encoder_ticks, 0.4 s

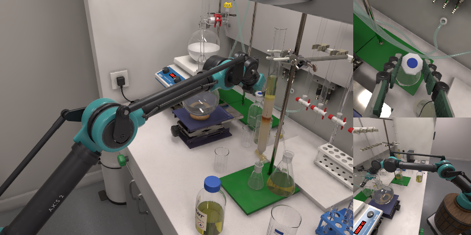R joints -57 53 85 13 46 -18, 735 845 162, 25 67 -70, 94 -35 0, 42. Camera 752 -253 696, -27 81 -53, 95 32 -1
1399,2648,3017,2193,2566,1847,42

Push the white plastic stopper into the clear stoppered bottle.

1398,2650,3017,2192,2567,1848,64
